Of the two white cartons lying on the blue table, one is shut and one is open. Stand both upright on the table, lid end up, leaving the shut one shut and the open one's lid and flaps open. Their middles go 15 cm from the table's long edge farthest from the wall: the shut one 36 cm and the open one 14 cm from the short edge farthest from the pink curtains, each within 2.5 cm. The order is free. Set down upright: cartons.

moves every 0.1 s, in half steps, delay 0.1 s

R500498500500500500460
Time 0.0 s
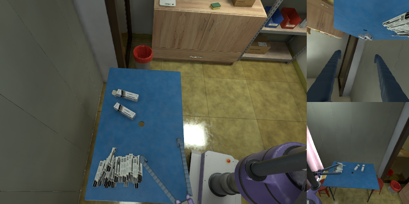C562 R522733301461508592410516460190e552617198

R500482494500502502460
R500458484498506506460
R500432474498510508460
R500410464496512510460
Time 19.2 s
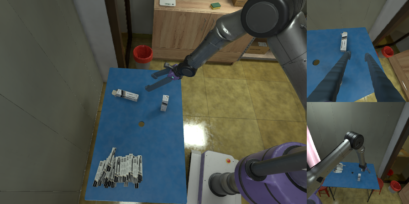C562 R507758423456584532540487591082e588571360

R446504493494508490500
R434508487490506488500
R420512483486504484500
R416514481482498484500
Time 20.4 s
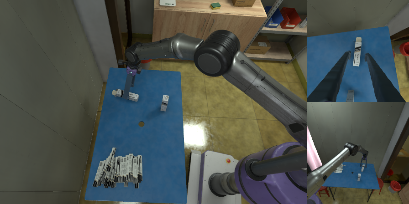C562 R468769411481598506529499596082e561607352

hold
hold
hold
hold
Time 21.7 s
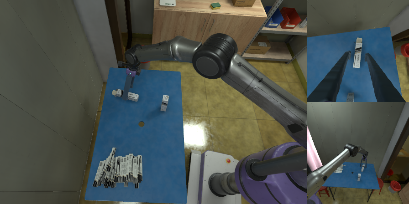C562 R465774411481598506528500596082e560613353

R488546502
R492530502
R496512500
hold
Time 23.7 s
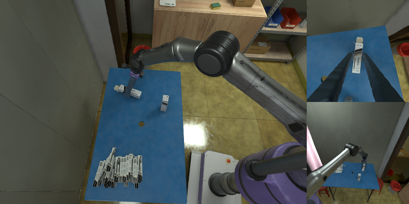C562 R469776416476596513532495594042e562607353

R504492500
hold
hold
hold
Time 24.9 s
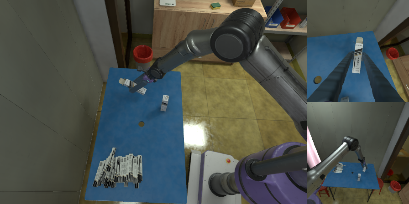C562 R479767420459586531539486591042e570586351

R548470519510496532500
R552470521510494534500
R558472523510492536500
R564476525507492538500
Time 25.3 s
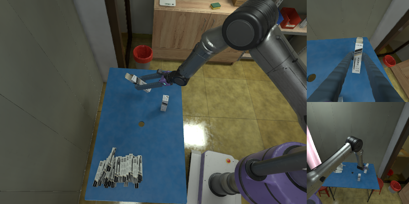C562 R490760424439571537540487591042e580584362

R570480527507492538500
R572482529509492538500
R572486529509494540500
R572492529509496540500
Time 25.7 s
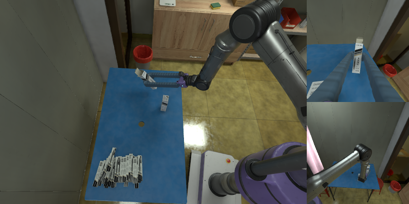C562 R505756430421549537538492592042e596596381

R572500531509496540500
R568504529509496540500
R562510525509498540500
R554516523509498540500
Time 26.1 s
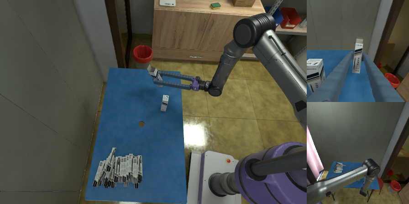C562 R521755436410523537537497593042e615623399

R546518519509498538500
R540520517510498534500
R532522512512498530500
R528522510512498526500
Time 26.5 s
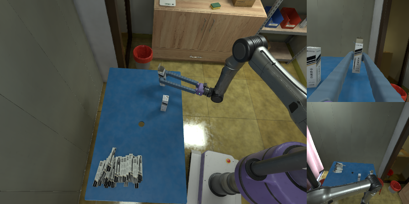C562 R532759440406496535535501594042e630655405

R526526508510500518500
R520528506506502510500
R510522504502504504500
R502516500
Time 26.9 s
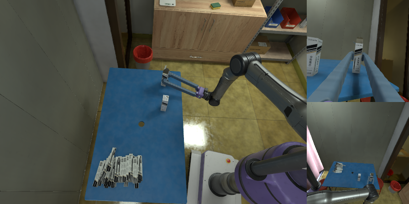C562 R537765442407479532533499595042e637679403

R498508498
R500504498
R500504498
hold
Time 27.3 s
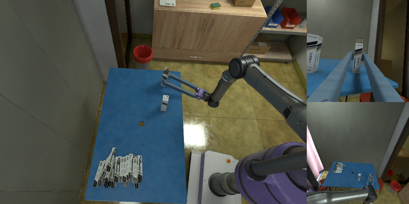C562 R538768442408479533534499594042e637682402

hold
R500500498500500500540
hold
R500496500
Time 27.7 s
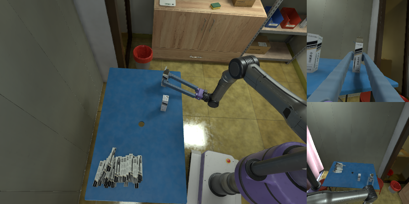C562 R538768442408479533534499594051e637683402

hold
R504496496
R522500490
R544500483
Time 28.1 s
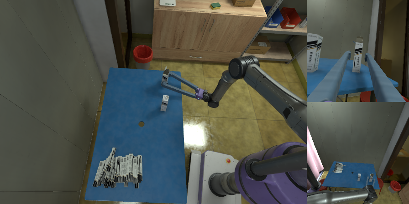C562 R538768442408479533534499594082e637683402

R568496475
R580486471
R576474471
R564466475
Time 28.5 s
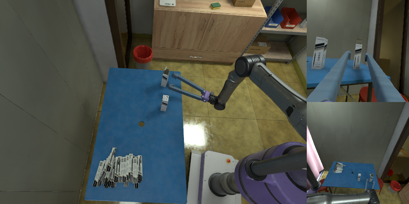C562 R552768437408480534535500594082e648681405

R546466483
R528472488
R512486494
hold
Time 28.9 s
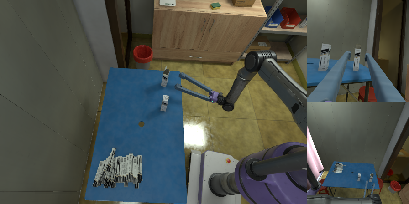C562 R563762433408480534535500594082e659675408

hold
hold
hold
hold
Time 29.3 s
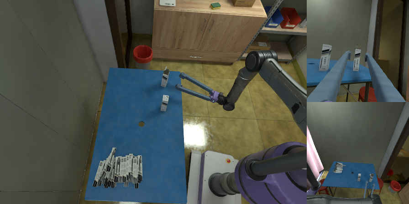C562 R563761433408479533534499594082e660676408

hold
hold
hold
hold
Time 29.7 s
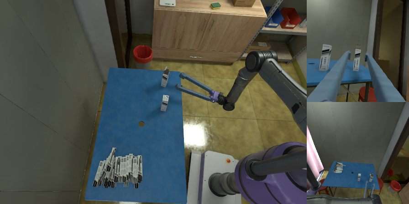C562 R563761433408479533534499594082e660676408

hold
hold
hold
hold
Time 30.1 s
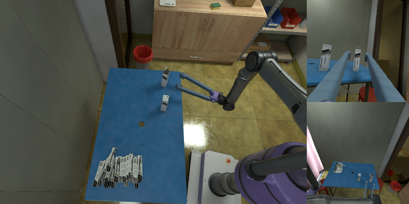C562 R563761433408479533534499594082e660676408

done
